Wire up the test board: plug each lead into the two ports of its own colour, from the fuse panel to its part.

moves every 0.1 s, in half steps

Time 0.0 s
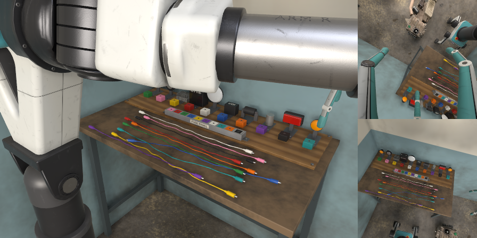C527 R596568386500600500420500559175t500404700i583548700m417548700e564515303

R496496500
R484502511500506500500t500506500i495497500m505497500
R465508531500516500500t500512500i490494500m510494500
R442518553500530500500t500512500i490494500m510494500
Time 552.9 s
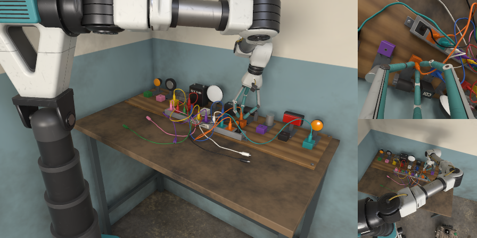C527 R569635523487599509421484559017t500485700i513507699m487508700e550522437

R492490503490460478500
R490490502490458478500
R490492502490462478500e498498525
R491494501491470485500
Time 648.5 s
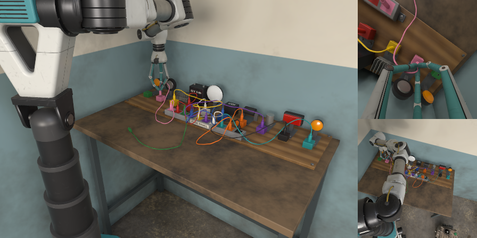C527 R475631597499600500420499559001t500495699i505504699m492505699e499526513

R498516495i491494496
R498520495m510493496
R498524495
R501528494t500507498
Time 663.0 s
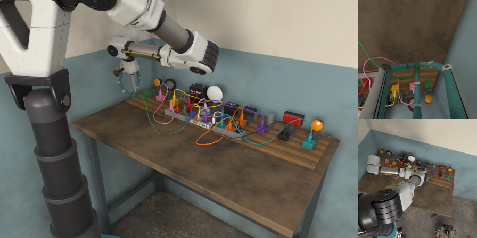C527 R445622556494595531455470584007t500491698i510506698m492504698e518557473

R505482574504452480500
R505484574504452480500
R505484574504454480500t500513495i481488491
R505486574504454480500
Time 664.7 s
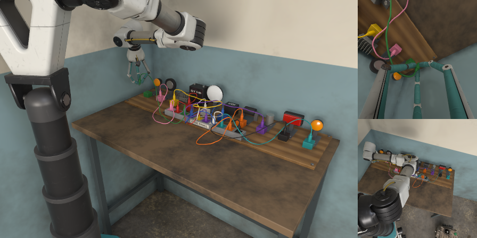C527 R450618590500593536404490526007t500491698i510506698m492504698e509542494

hold
R502496516501486494500
R506496535501474487500
R509496550503462484500
R511498555503458482500
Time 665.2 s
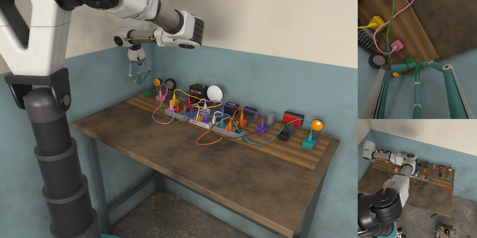C527 R450618594501593536401494516007t500491698i510506698m492504698e508541497

R512498553504456480500
R512500549506456481500
R513502547506456481500
R514504543506456481500
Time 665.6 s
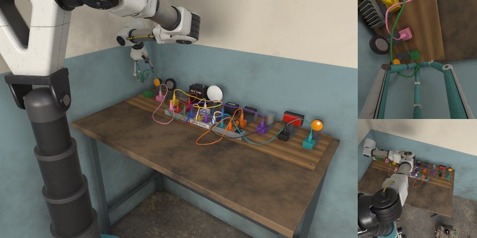C527 R453619602501592539400504492007t500491698i510506698m492504698e505538500

R512504542504456480500
R512506538504458480500t500514495i481489492m519489491
R513510536503462482500
R514510532504470486500
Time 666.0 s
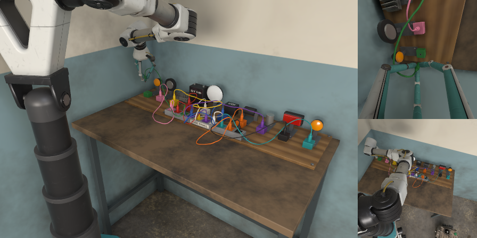C527 R455620609501591541406515470007t500491698i510506698m492504698e502536503

R510506522504480491500
hold
hold
hold
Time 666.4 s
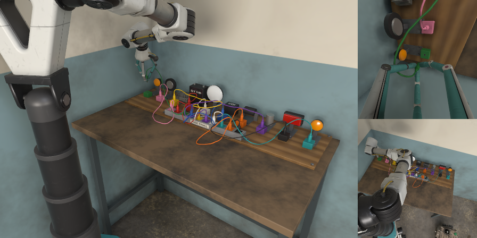C527 R456621612501591543409519462007t500491698i510506698m492504698e501535504

R498498499500500500500
R498498499
hold
R499500497498500499500
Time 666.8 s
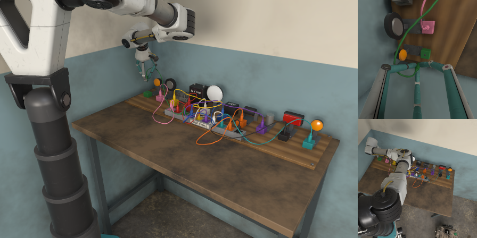C527 R457621612501591542409519462007t500491698i510506698m492504698e501535504

R500516496494500499500
R501534494487500499500t500513495i482489492m518490492
R501548494482498501500
R500552496480498500500
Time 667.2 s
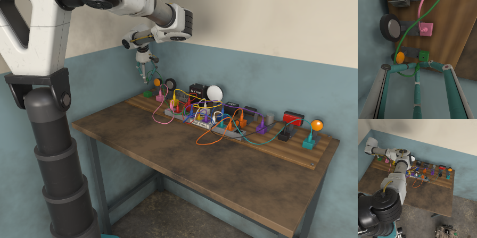C527 R457626611501593538410517461007t500491698i510506698m492504698e498536505

R498546499e459506519
R497538501
R497528503t500512496i483490493
R495520502
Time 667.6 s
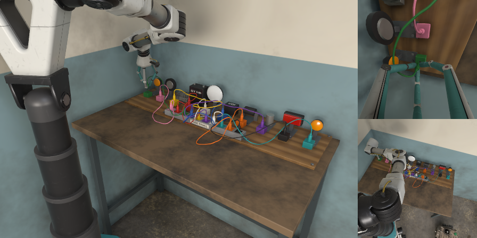C527 R457633611500595532410514459007t500491698i510506698m492504698e493537508

R495514502
R494510504
R494506499
R494506498
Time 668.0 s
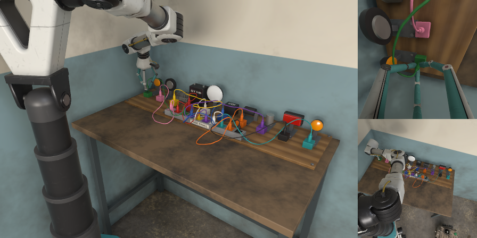C527 R456635612500595532410514459007t500491698i510506698m492504698e491538508

R500504496
R503504499
R500504500t500513495i481489492
R497506501t500516494i479488490m521488490
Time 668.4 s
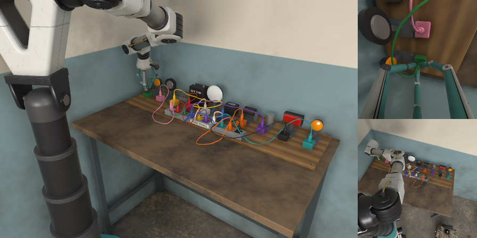C527 R456636612500595532410514459007t500491698i510506698m492504698e491539508

R495506496t500518493i476486489m524487489
R497508492t500519492i475485488m525486487
R501508494m525486488
R503508497t500518493
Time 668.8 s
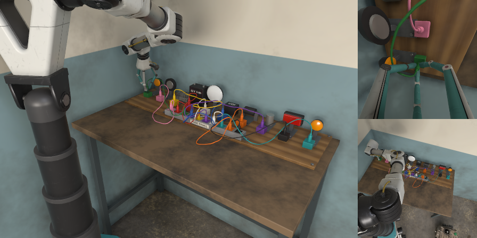C527 R456636612501595532410514459006t500491697i510506698m492504698e491539508

R503508499
R498510499
hold
R498510495
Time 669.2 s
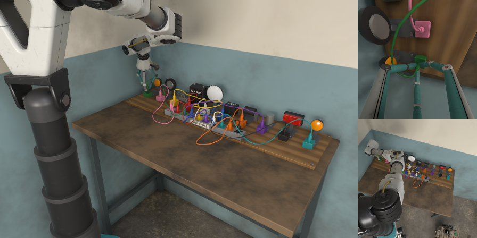C527 R456637612500595532410514459007t500491697i509506698m492504698e490539508

hold
hold
hold
R498508495499500497500t500521491i472483486m529485485
